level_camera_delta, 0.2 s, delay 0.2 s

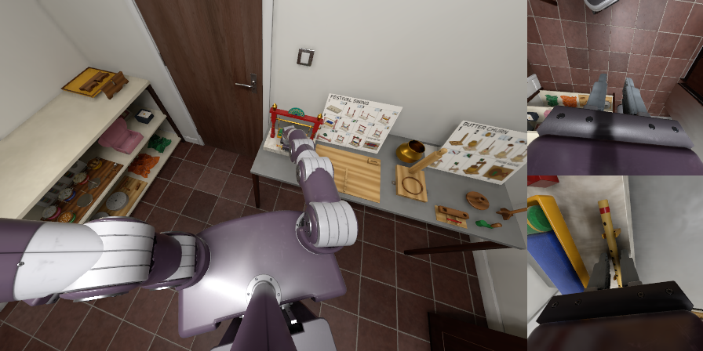R 155 918 673, 9 96 27, -29 29 -91, 22. L -484 569 -24, -1 100 0, -38 -1 -92, 30. Base. Camera 981, 0 89 46, 100 0 0

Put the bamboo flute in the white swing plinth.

R499502500500500500500 L500500500
